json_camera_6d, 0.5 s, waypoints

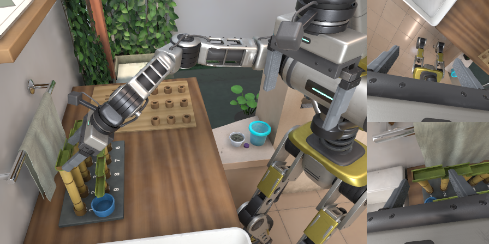R -279 77 724, -73 59 35, -15 -64 76, 81. L 180 -34 457, 2 77 64, -53 -53 66, 110. Base. Camera 748, -2 -77 -64
{"right": {"position": [-0.279, 0.077, 0.724], "rotation": [-0.673, -0.498, -0.547, -0.146, -0.635, 0.758], "gripper": 0.081}, "left": {"position": [0.180, -0.034, 0.457], "rotation": [-0.846, 0.349, -0.402, -0.532, -0.533, 0.657], "gripper": 0.110}, "base": [0.000, 0.000, 0.000]}

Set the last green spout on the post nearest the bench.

{"right": {"position": [-0.242, 0.003, 0.749], "rotation": [-0.675, -0.496, -0.546, -0.145, -0.637, 0.757], "gripper": 0.062}, "left": {"position": [0.181, -0.034, 0.457], "rotation": [-0.847, 0.349, -0.402, -0.532, -0.533, 0.658], "gripper": 0.110}, "base": [0.000, 0.000, 0.000]}
